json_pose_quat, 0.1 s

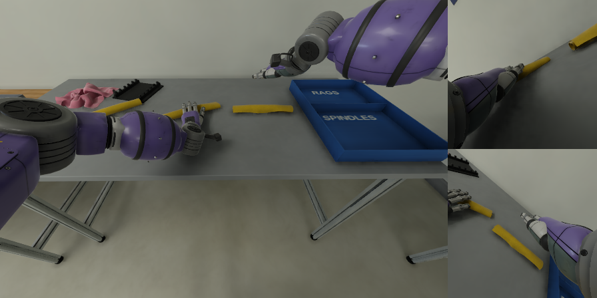R 684 -152 979, 9 2 -100, 98 18 9, 29, tips 55 104 74, 27 143 97, 4 153 102, -18 145 97. L 719 113 822, 54 5 -84, -81 -22 -54, 30, tips 56 -104 74, 27 -143 97, 4 -153 102, -18 -145 97. Base. Head 0 46. Camera 187 0 1240, 70 0 -72, 0 -100 0
{"right": {"position": [0.684, -0.152, 0.979], "rotation": [0.029, 0.640, 0.767, 0.036], "gripper": 0.029, "thumb": [0.055, 0.104, 0.074], "index": [0.027, 0.143, 0.097], "middle": [0.004, 0.153, 0.102], "ring": [-0.018, 0.145, 0.097]}, "left": {"position": [0.719, 0.113, 0.822], "rotation": [0.195, -0.752, 0.595, -0.206], "gripper": 0.030, "thumb": [0.056, -0.104, 0.074], "index": [0.027, -0.143, 0.097], "middle": [0.004, -0.153, 0.102], "ring": [-0.018, -0.145, 0.097]}, "base": [0.000, 0.000, 0.000], "head": [0.000, 0.800]}

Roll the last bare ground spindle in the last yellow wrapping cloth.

{"right": {"position": [0.685, -0.152, 0.979], "gripper": 0.030, "thumb": [0.055, 0.104, 0.075], "index": [0.027, 0.144, 0.096]}, "left": {"position": [0.730, 0.118, 0.818], "rotation": [0.189, -0.754, 0.596, -0.204], "gripper": 0.029, "index": [0.027, -0.144, 0.096], "ring": [-0.018, -0.141, 0.102]}, "head": [0.000, 0.798]}
